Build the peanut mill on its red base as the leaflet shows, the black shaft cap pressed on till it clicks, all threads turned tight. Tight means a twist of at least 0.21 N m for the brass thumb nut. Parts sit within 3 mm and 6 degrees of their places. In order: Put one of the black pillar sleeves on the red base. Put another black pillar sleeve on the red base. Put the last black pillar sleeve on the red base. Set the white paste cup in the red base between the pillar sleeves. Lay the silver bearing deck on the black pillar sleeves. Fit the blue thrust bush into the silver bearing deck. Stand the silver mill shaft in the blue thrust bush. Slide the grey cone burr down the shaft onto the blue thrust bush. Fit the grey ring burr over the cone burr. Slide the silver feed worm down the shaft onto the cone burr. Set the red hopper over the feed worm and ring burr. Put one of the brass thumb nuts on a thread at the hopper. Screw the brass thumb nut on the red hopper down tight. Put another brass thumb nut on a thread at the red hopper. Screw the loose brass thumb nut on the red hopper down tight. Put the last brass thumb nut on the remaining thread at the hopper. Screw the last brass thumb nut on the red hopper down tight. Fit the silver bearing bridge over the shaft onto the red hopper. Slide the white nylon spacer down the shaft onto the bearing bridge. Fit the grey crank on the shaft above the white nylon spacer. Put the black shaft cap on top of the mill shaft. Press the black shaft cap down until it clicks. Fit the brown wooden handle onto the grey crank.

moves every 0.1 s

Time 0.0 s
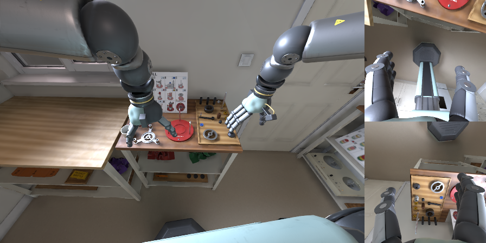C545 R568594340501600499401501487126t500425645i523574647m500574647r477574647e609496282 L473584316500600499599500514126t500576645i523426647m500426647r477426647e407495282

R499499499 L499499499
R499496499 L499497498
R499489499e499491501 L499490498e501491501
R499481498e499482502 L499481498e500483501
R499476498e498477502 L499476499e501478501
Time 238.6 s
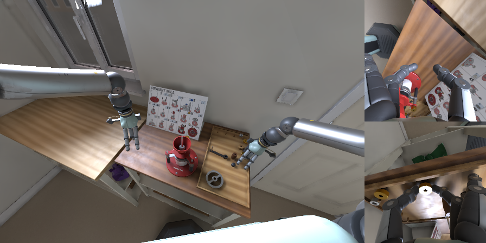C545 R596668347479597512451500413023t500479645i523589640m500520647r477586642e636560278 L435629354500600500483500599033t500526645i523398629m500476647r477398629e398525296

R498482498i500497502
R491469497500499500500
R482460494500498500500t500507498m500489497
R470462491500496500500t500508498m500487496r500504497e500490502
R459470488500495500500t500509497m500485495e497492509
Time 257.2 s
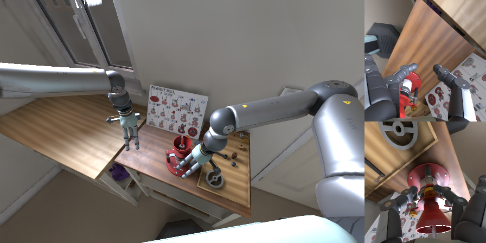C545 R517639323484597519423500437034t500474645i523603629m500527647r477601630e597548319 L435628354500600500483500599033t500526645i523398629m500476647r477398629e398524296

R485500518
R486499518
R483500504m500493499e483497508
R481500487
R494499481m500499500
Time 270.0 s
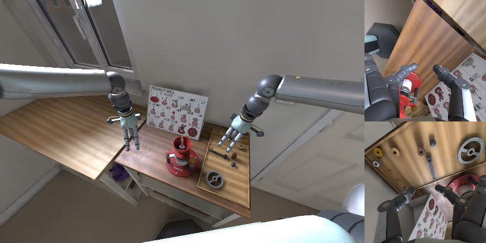C545 R569628351492599506436500423041t500469645i523603629m500529646r477602629e624537295 L435629354500600500483500599033t500526645i523398629m500476647r477398629e398525296

R546504523499485496500
R547504523499485496500
R546504523499485496500
R546506522499485496500e490497511
R544509521499485496500
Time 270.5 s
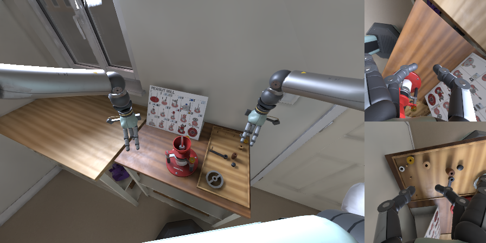C545 R595632364496600501460499408041t500469645i523603629m500529646r477602629e623537296 L435629354500600500483500599033t500526645i523398629m500476647r477398629e398525296

R538516519500486496500
R531525515500489496500
R520533509500493497500e491519514
R509536504e494526511
R503536500501499499500
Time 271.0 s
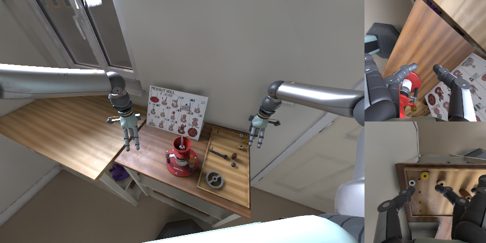C545 R607649370500600499474499403041t500469645i523603629m500529646r477602629e618545303 L435629354500600500483500599033t500526645i523398629m500476647r477398629e398525296

R500532499
R499523499e495516506
R499513499e498514504
R499505498
hold
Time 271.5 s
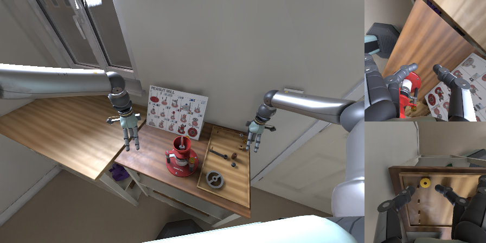C545 R607658370500600500474500403041t500469645i523603629m500529646r477602629e618552304 L435629354500600500483500599033t500526645i523398629m500476647r477398629e398525296

hold
hold
hold
hold
R498498499
hold
hold
hold
R499499498
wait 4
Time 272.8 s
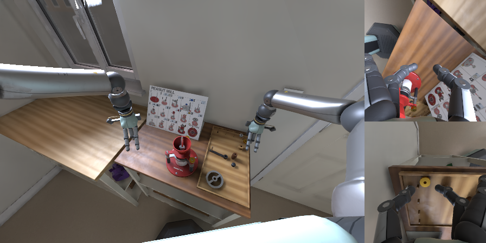C545 R607658370500600500474500403041t500469645i523603629m500529646r477602629e618552304 L435629354500600500483500599033t500526645i523398629m500476647r477398629e398525296

R499504499
R498511499
R498516499
R498518499500499500500
R499515498
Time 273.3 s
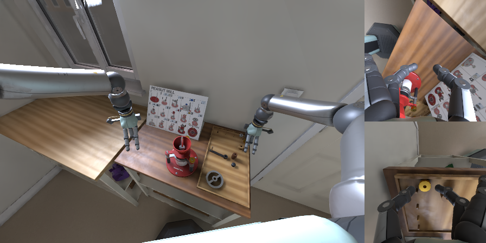C545 R606665370500600500475500403041t500469645i523603629m500529646r477602629e616556306 L435629354500600500483500599033t500526645i523398629m500476647r477398629e398525296

R499509498
R499503499
hold
hold
Rt500502500m500499500
Rt500505500m500495500
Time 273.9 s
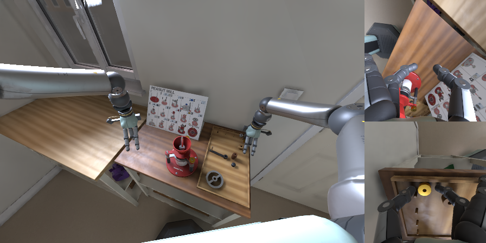C545 R606668370500600500475500403040t500470645i523603629m500528646r477602629e615557306 L435629354500600500483500599033t500526645i523398629m500476647r477398629e398525296

Rt500509500m500492500
Rt500511500m500489500
Rt500504499i500499501m500495499
Rt500501500i500500501m500499500
Rt500503499m500495499
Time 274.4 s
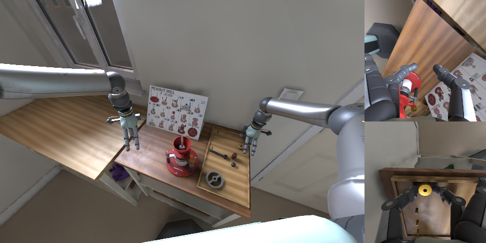C545 R606668370500600500475500403026t500477645i523603629m500521646r477602629e615557306 L435629354500600500483500599033t500526645i523398629m500476647r477398629e398525296

Rt500509497i500495504m500487496r500497502
Rt500513496i500493506m500481493r500494505
Rt500513496i500492506m500481493r500493505
Rt500513496i500495504r500494505
Ri500496503r500494505
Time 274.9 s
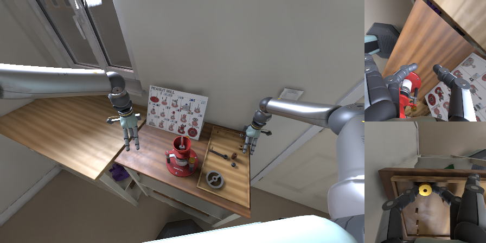C545 R606668370500600500475500403022t500479645i523591639m500519646r477595635e615557306 L435629354500600500483500599033t500526645i523398629m500476647r477398629e398525296

Rr500493504
Ri500499501r500493505
hold
R499497498r500493504
R498490498r500495503
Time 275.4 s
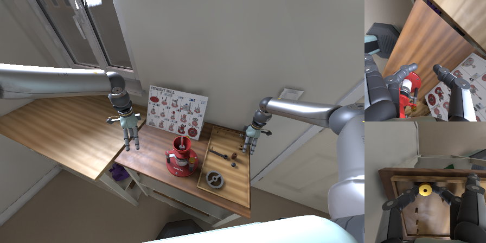C545 R606667370500600500475500403022t500479644i523589640m500519646r477586642e615557306 L435629354500600500483500599033t500526645i523398629m500476647r477398629e398525296

R496481498500502500500
R485471497500507500500r500497501
R474465495500512500500
R466467494500516500500
R462472493500518500500r500496501
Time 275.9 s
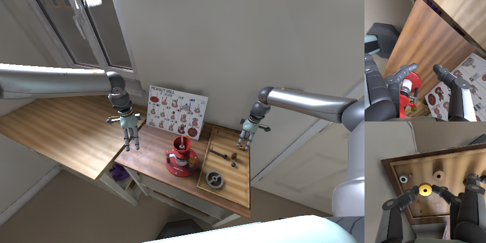C545 R594652368501600500456500410022t500479644i523589640m500519646r477581643e618551304 L435629354500600500483500599033t500526645i523398629m500476647r477398629e398525296

R460477493500519501500
R460478494500519501500e489493509
R461479494500518500500e487486511
R461478493500518500500e485485512
R461478492499519501500e485483511
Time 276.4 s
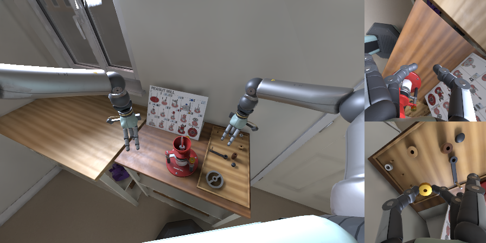C545 R573640365501600501428501431022t500479644i523589640m500519646r477578644e614546307 L435629354500600500483500599033t500526645i523398629m500476647r477398629e398525296

R460479493499519501500e482481512
R461479494500518500500e478478513
R461478493500518500500e479483512
R461478493500519501500e477484512
R461478493500519501500e476482511
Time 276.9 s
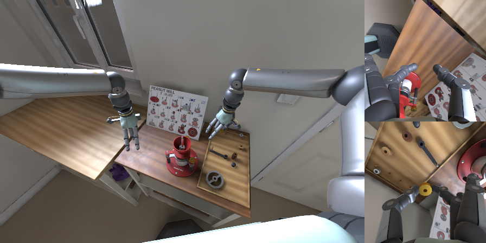C545 R552629362501600501408501460022t500479644i523589640m500519646r477578644e604535313 L435629354500600500483500599033t500526645i523398629m500476647r477398629e398525296

R461479493499519500500e473484512
R461479492499519500500e471482511
R460479492500518500500e471482509
R460480490500518501500e470480507
R460481488500519501500e470483506
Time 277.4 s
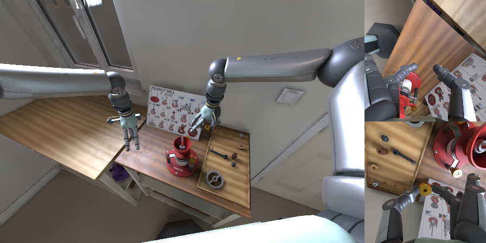C545 R531618358501600501400501494022t500479644i523589640m500519646r477578644e590525317 L435629354500600500483500599033t500526645i523398629m500476647r477398629e398525296

R460481487500519500500e469484505
R460482485499518500500e467485505
R459483485499518500500e468489505
R458485482500519501500e467489503
R456485479500519501500e465486500
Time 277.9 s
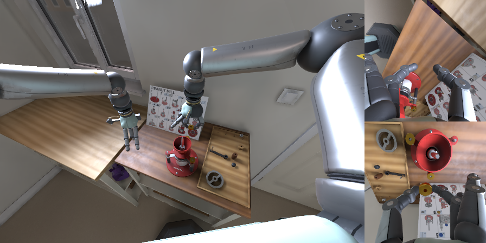C545 R508610350501600501404501529022t500479644i523589640m500519646r477578644e573516319 L435629354500600500483500599033t500526645i523398629m500476647r477398629e398525296

R456485477500518500500e464490500
R456488476500518500500e463491499
R456493476500518500500e461492498
R459501478500518500500e463500500
R469517482499514501500e472514506
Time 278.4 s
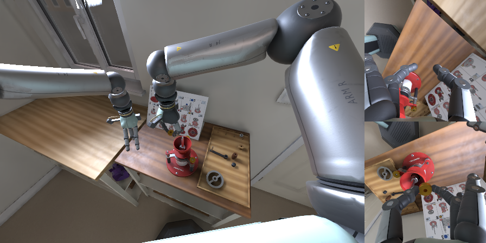C545 R485607338502600500419502559022t500479644i523589640m500519646r477578644e554511318 L436629354500600500483500599033t500526645i523398629m500476647r477398629e399525297

R481531488499509501500e480522509
R492537495
R499539498
R502537498
R502532498
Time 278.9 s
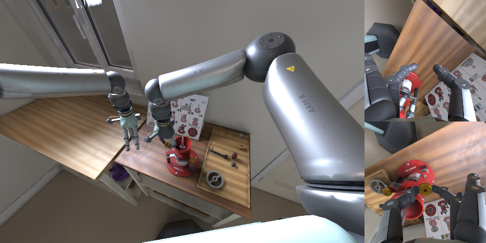C545 R481628336502600499423502563022t500479644i523589640m500519646r477578644e547524323 L436629354500600500483500599033t500526645i523398629m500476647r477398629e398525296

R501523499
R501514499
R501506499
R501501499501501500500
hold
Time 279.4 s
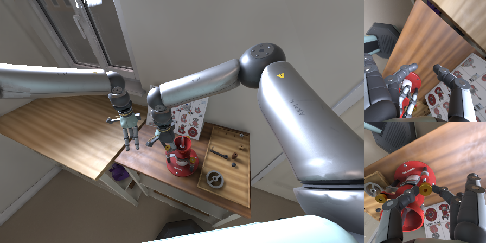C545 R481633336502600500423501564022t500479644i523589640m500519646r477578644e546529324 L436629354500600500483500599033t500526645i523398629m500476647r477398629e398525296

hold
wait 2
R502499499
R503499499
R503499499
hold
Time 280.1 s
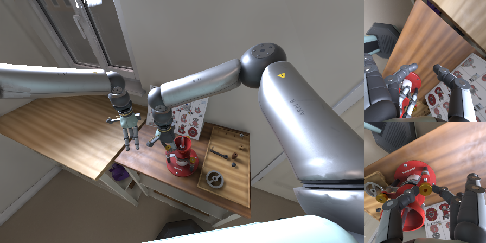C545 R481633336502600500423501564022t500479644i523589640m500519646r477578645e546529324 L436629354500600500483500599033t500526645i523398629m500476647r477398629e398525296

Rm500480492r500500501
hold
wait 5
R499502497
R496506494499500500500
R497508495
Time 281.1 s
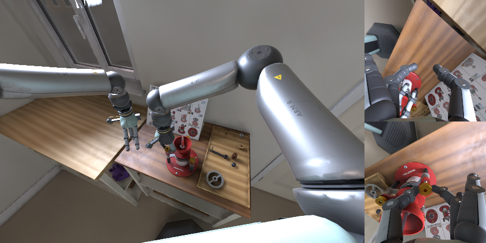C545 R480635335502600499423502564022t500479645i523589640m500519646r477578645e545530324 L436629354500600500483500599033t500526645i523398629m500476647r477398629e398525296

R500508498
R501507499
R501506499
R501504498
hold
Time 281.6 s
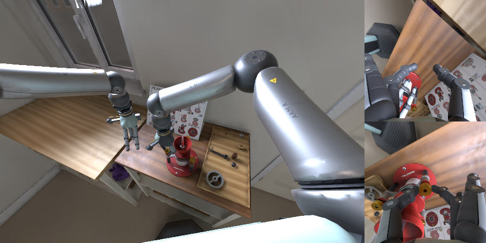C545 R480639335502600500423502564022t500479645i523589640m500519646r477578645e544532325 L436629354500600500483500599033t500526645i523398629m500476647r477398629e398525296

hold
R502501499500507500500
R502501499500514500500
R502501499500517500500
R501501499500517500500
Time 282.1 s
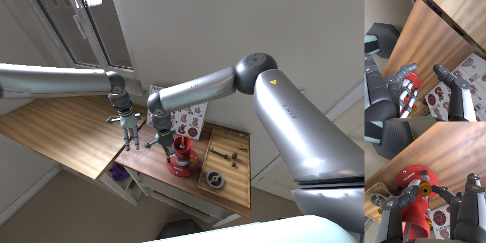C545 R480639335502600499437502577022t500479645i523589640m500519646r477578645e545534326 L436629354500600500483500599033t500526645i523398629m500476647r477398629e398525296

R501501499500517500500
R502501499500516500500t500509497m500486495
R502501499500510500500t500503499m500495499
R501501499500504500500t500499500m500500501
Rm500501500
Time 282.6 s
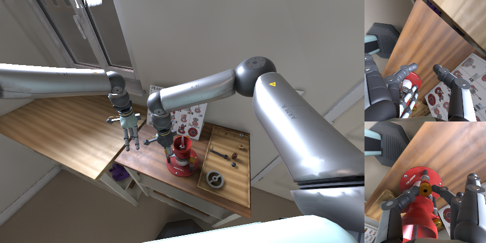C545 R480639335502600499452501588025t500478645i523589640m500520647r477578645e546536326 L436629354500600500483500599033t500526645i523398629m500476647r477398629e398525296

Rt500499500
Rt500499500m500500499
Rt500497500m500502500
Rt500493500i500504497m500507500r500508496
Rt500493500i500507495m500507500r500514492
Rt500495500i500507495r500514492
